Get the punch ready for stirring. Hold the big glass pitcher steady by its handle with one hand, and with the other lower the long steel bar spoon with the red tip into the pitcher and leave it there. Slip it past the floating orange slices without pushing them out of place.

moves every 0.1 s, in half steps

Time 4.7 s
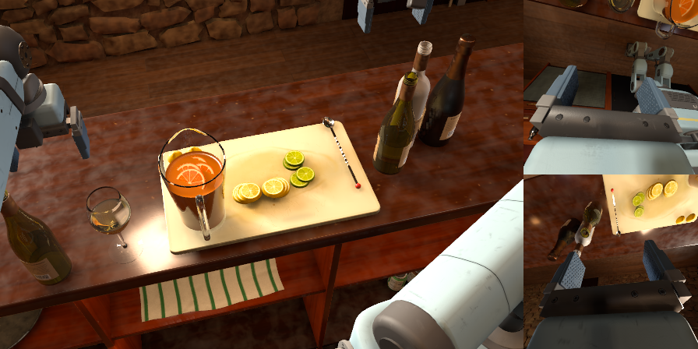C551 R557629441500600500403500478094e645602396 L419637371500600500597500522094e426615274

R500500500500500500460 L500500500500500500460
R500510500500500500460 L505506502504502498460
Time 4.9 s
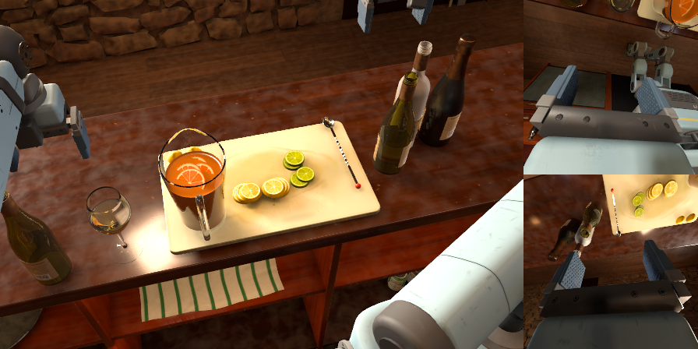C551 R557630441500600500403500478091e645602396 L419637371500600500597500522094e426615274

R500526500502500499460 L514518502508506499460
R498550501504500498460 L523534503514510498500
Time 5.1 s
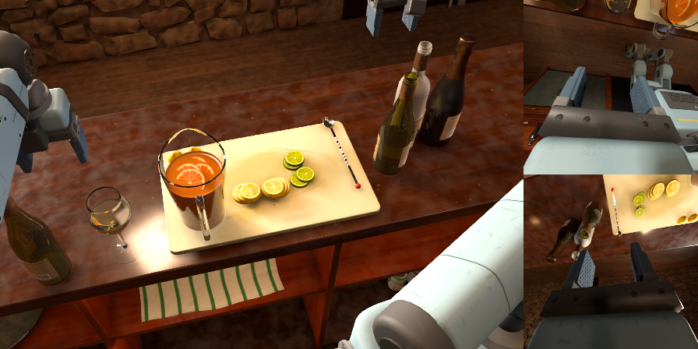C551 R557633441500600501403501478048e645602397 L421640371501600504598498519061e425617273

R496572502505498496500e507510510 L536546506521516497473
R495586502506498495500e505512511 L543556507524518496500
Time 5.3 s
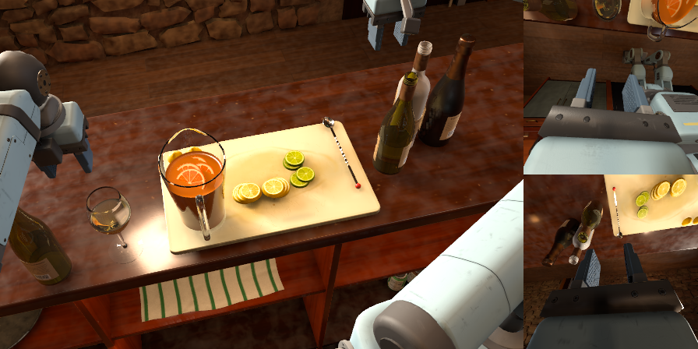C551 R557640441502600502403502477040e646603398 L424644372502599510599497514044e422623270

R495594502506500495500e504514514 L545562508526520495500
R496598502506500495500e501516517 L547564507528520494500
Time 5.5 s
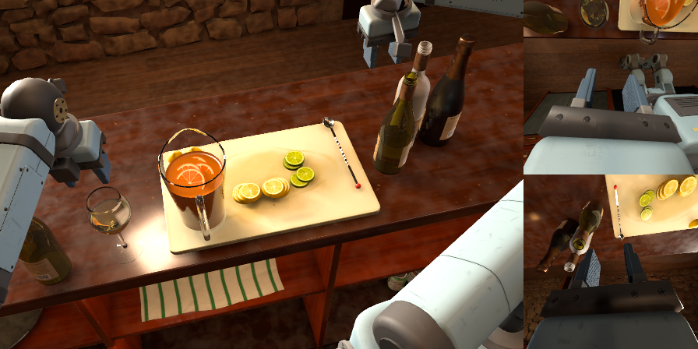C551 R556653442504600506403506477040e646605400 L430652373506597523600493504044e417631267

R497598503507498497500e498518516 L547562507528520494500
R497594503507498497500e494520516 L547558507526520495500
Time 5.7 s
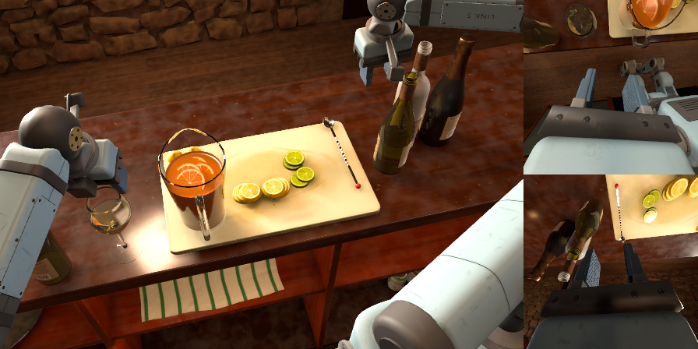C551 R556664442506599509403507476040e646607402 L436659373510594532600491496044e413643265

R498584501506500495500e491518515 L543554507524518496500
R498576501505500496500e489516514 L538550507523516497500e470620511
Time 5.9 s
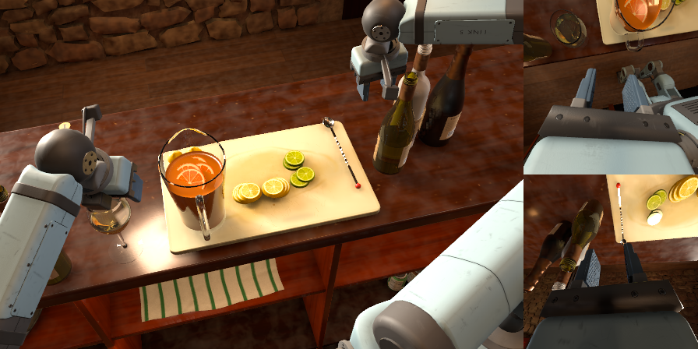C551 R556671442507599510403509477040e645609403 L439663374513591538599491490044e409655265

R496566502504500498500e488514512 L534542507518514496500e488572499
R496556502504498498500 L530534504516514497500e506508475
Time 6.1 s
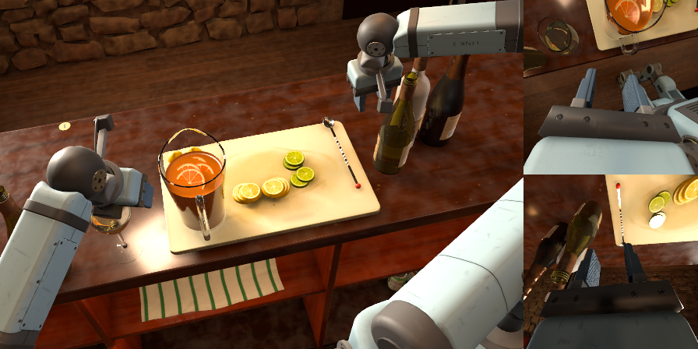C551 R555680442508599512403511477040e644611405 L444669375517587546598490482044e407664266

R500552500505498498500 L529530500514512498500
R502558499505500498500 L531534501516512497500
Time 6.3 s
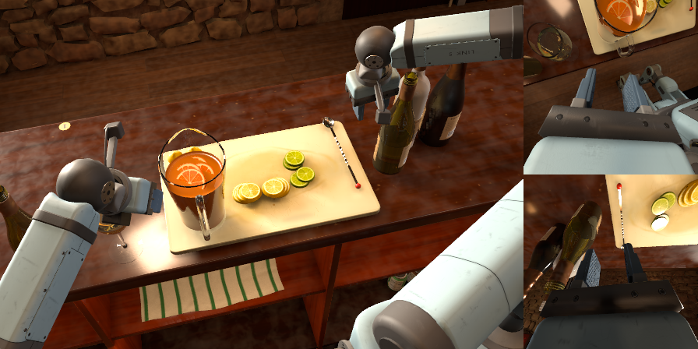C551 R555686442509599514404512476040e642612406 L447673375520584550597491477044e409662261

R498576501505500496500 L539550504523516497500
R495594504505500496500e472526517 L544562506526520495500
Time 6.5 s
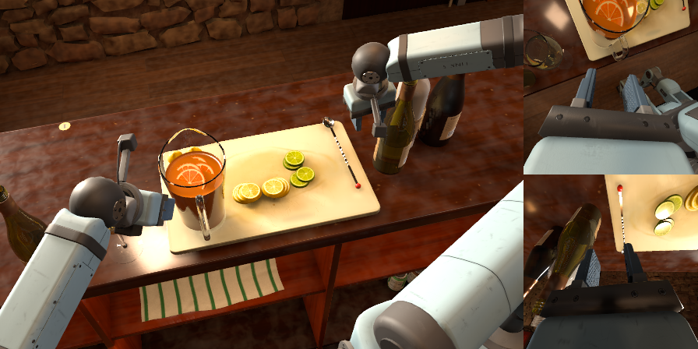C551 R555695442511598516404515477040e641615408 L452679376524579556595492470044e411659257

R495598504507498497500e467526515 L545566508528520494500
R496598502507498497500e466530517 L543572509529520496500
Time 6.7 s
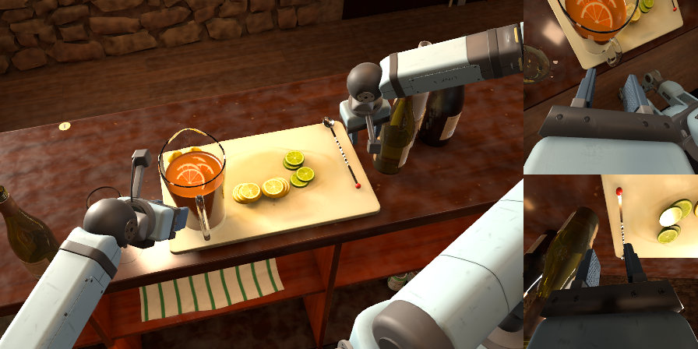C551 R554704443512598518404516476040e637617409 L456685377529574560593493464044e413658253

R497598499505500496500 L537580510527520497500
R498592501503500497500e483554532 L528584514524518496500
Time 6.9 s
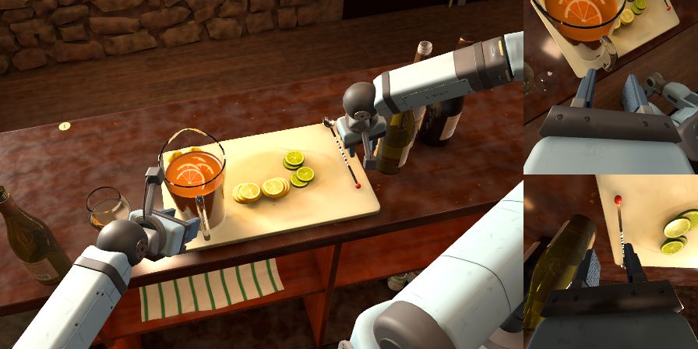C551 R554714443513597520404518477040e633622412 L460693378535567566590496456044e413658252

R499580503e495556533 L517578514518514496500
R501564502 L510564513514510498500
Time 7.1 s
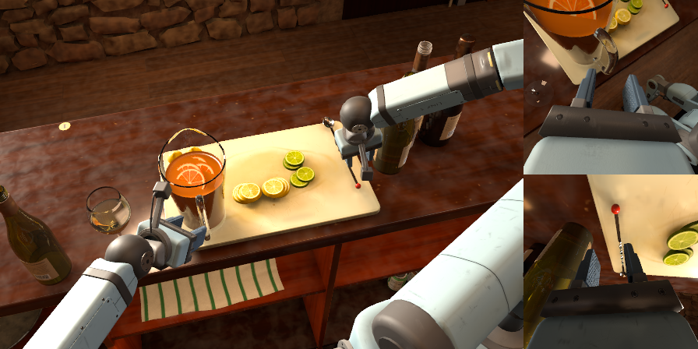C551 R554725443514597520405519476040e632628415 L462704380541560569587499450044e412659254

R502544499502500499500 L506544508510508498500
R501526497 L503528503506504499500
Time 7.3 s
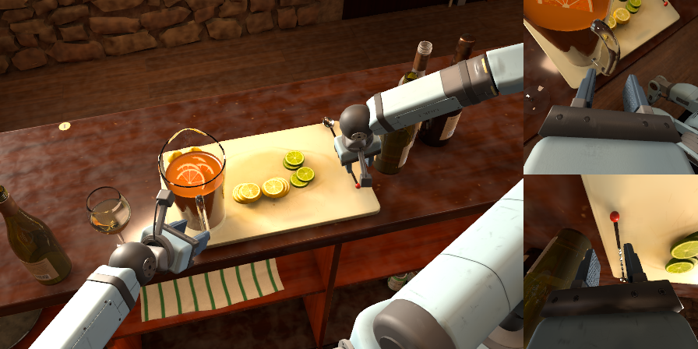C551 R554730443515597521405519477040e631631417 L463708381543557570585500448044e411661256

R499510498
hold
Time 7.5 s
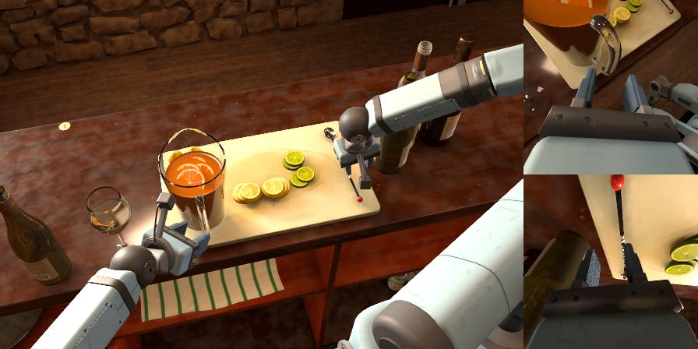C551 R554730443514597521405519477040e630632417 L463709381543557570585500448044e411661256

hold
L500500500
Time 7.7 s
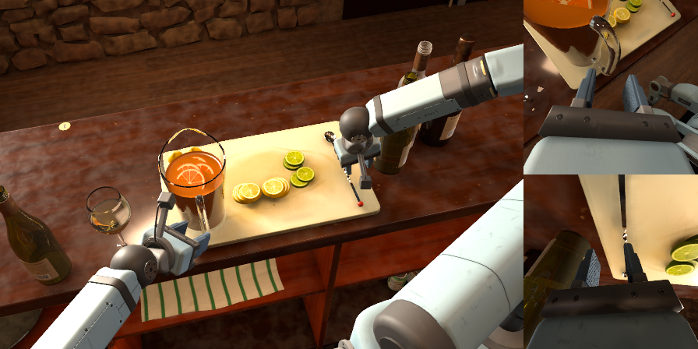C551 R554730443514597521405519477040e630632417 L463709381543557570585500448044e411661256

R500500496 L502504504
R499498483 L509512516
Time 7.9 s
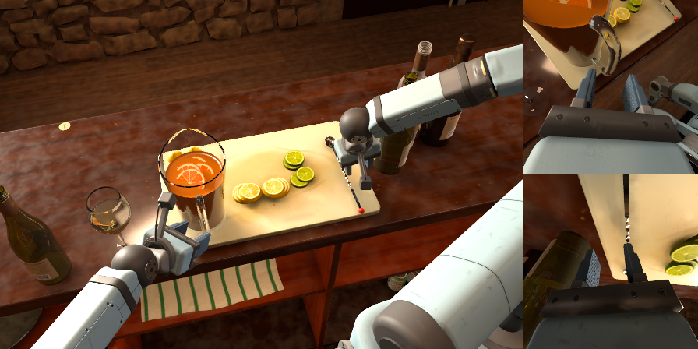C551 R554730442514597521405519477040e630632417 L464710381542557570585500448044e411661257

R498498466500500500488 L519520529
R497500444 L525526537499498498500
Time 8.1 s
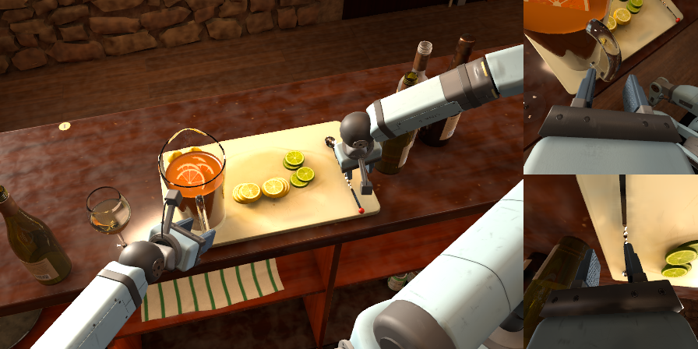C551 R554730439514597521405519477040e630630416 L465711384543557570585500448044e409665261

R497510440 L523528538499498498486
R498530457 L519524529
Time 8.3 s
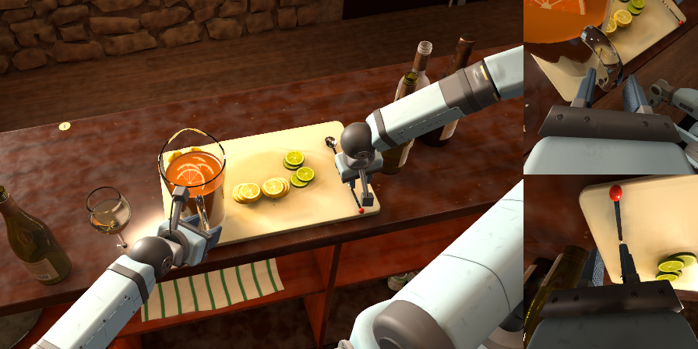C551 R554732431514597522405519477028e629629415 L469715389543557570586499448037e407671267

R499542478e481512502 L513516518501500502460
R499538494 L505506511501500502470
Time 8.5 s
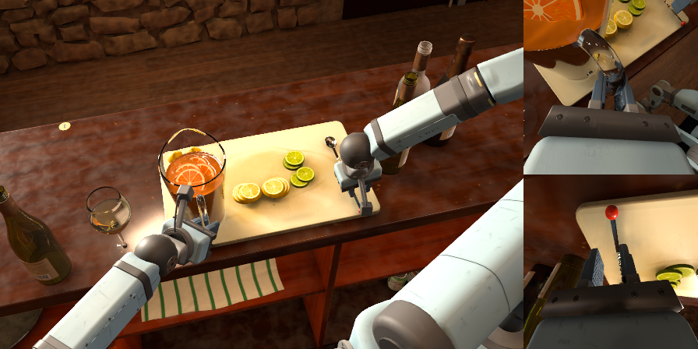C551 R554737429514597521405519477028e627631416 L470716391542557571586501448016e406674270

R500528500 L501502502
R500522500e502520510
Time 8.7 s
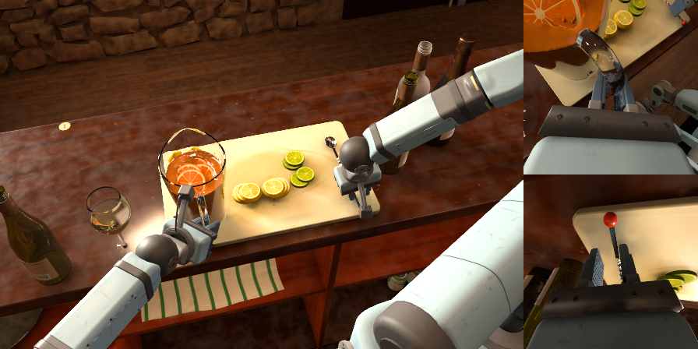C551 R554739429514597521405519477028e626632416 L470716391542557571586501448016e406675270

R500516500e507520510
hold
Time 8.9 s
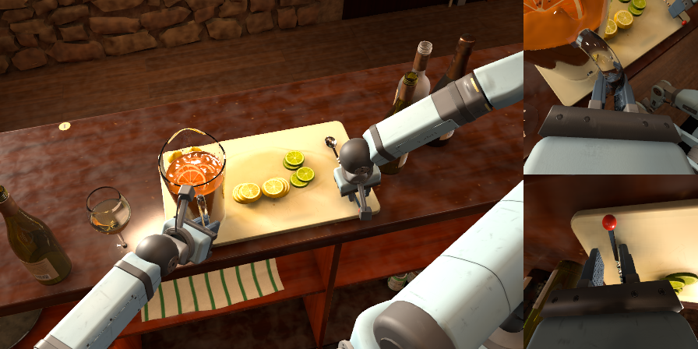C551 R554740429514597521405519477028e626634417 L470716391542557571586501448016e406675270

R501508502500500500500
hold
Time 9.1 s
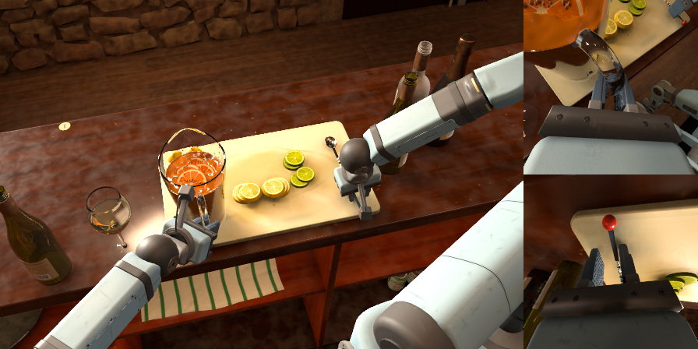C551 R554740429514597521405519477027e627635417 L470716391542557571586501448016e406675270

hold
hold
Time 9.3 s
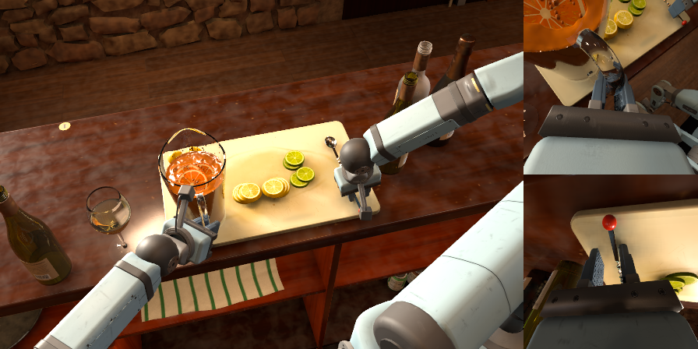C551 R554740429514597521405518477028e627635418 L470716391542557571586501448016e406675270

hold
R501506502502500499473
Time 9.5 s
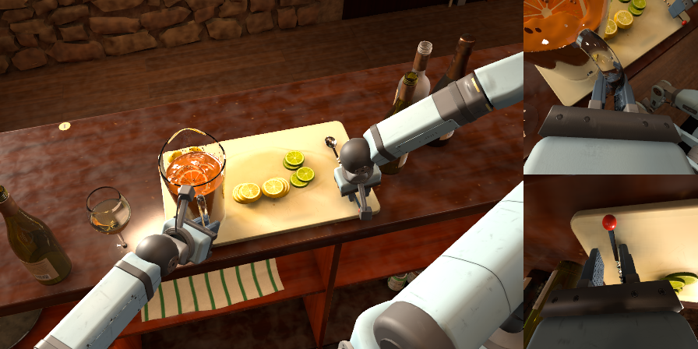C551 R554740429514597521404518477028e627635418 L470716391542557571586501448016e406675270

hold
R498504501
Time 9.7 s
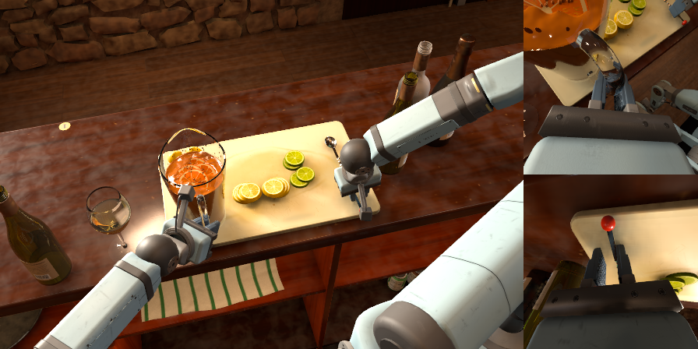C551 R554740429514597522405519477009e627635417 L470716391542557571586501448016e406675270

R498502501
hold
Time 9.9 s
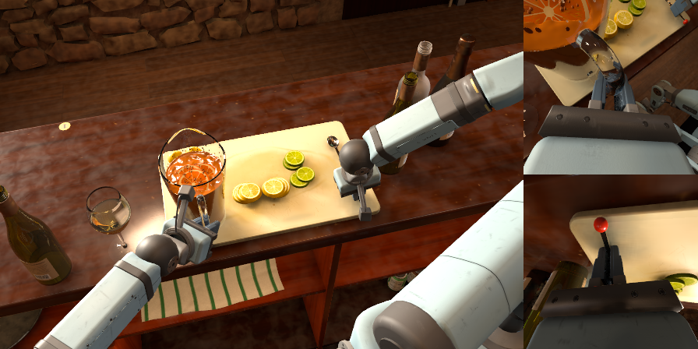C551 R554741429514597522405519477004e626635417 L470716391542557571586501448016e406675270

hold
R499498503498502501500
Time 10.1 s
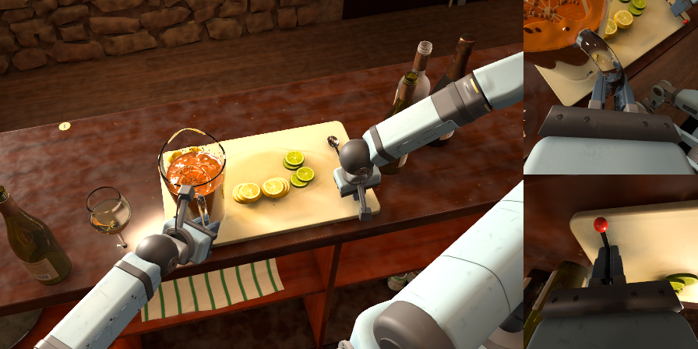C551 R554740429514597522405519477004e626635417 L470716391542557571586501448016e406675270

R496488500495504502500
R494474496492508506500
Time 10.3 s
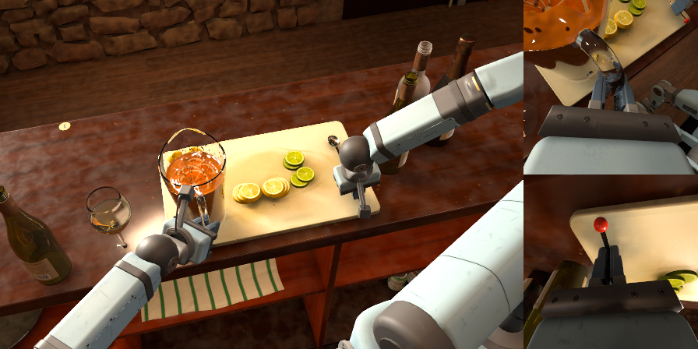C551 R553739429513597519404517479004e627635418 L470716391542557571586501448016e406675270

R489458494488514512500
R484444494483518516500
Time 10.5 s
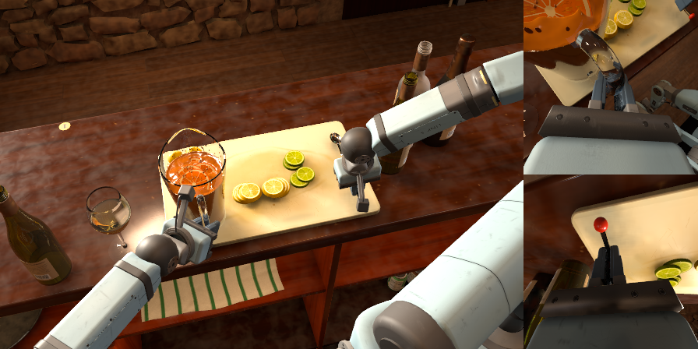C551 R552733428509599513402511484004e631634418 L470716391542557571586501448016e406675270

R482436495480520518500
R479432492479522521500
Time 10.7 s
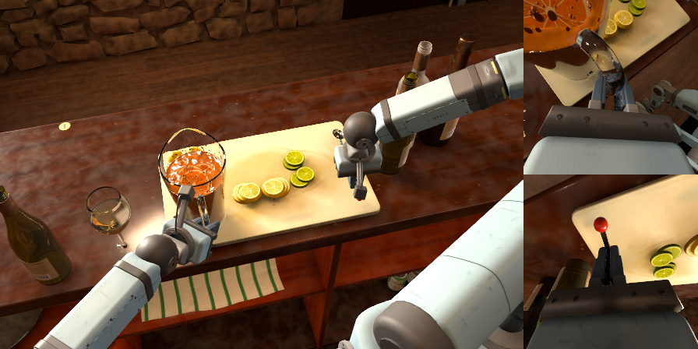C551 R550726428502600504400503491004e636634419 L470716391542557571586501448016e406675270

R474432490479524521500e536496502
R469432490476524520500e527498501
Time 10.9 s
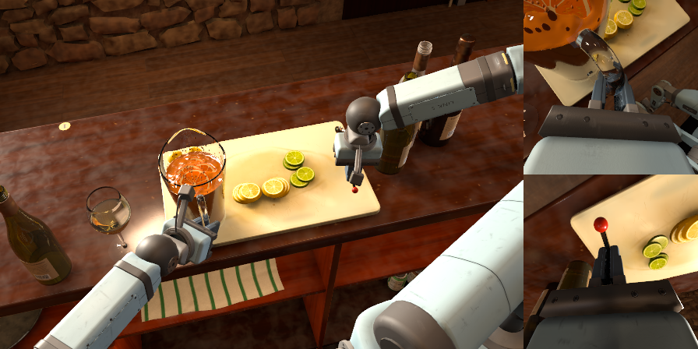C551 R548720427496600498400496498004e640633419 L470716391542557571586501448016e406675270

R465434489478522519500e523502503
R462436488479522521500e519504503
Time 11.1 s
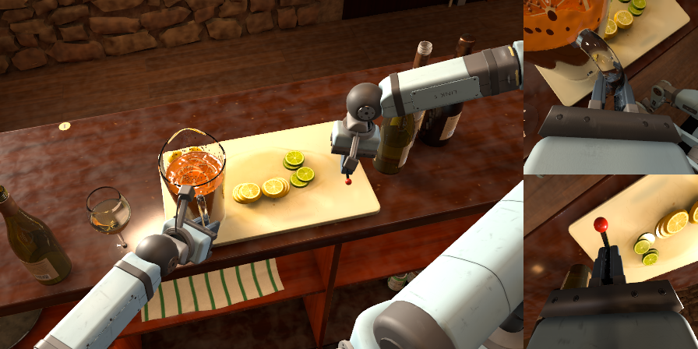C551 R543711425486598488401488510004e643634419 L470716391542557571586501448016e406675270

R461434487479522521500e516502502
R459434487478522519500e512506503
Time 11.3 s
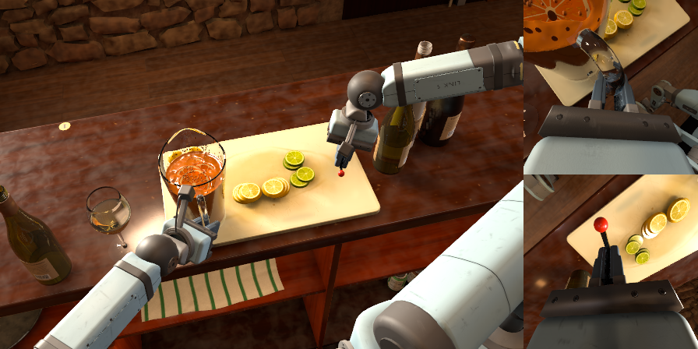C551 R539703424478596482404481520004e645634419 L470716391542557571586501448016e406675270

R457434486478522519500e508506503
R457436486479522521500e505504502
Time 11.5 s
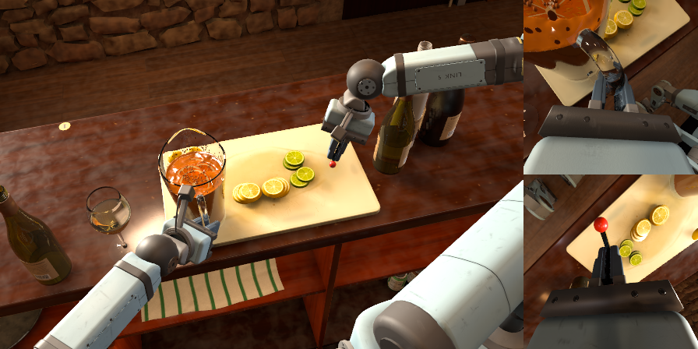C551 R534696422469592476407477530004e645634420 L470716391542557571586501448016e406675270

R455434487479522521500e504502500
R455434487479522521500e501502502
